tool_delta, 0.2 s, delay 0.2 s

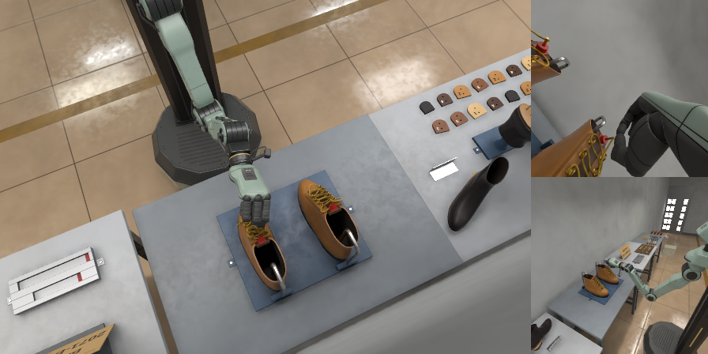R -43 1013 287, -4 61 -79, 41 -71 -57, 0, tips 22 47 129, 25 63 131, 8 53 89, -13 49 80. Camera 1236, -2 92 39, 100 2 0

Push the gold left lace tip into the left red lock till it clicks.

R501499509505541515500t501502499i501497498m500499496r500500496
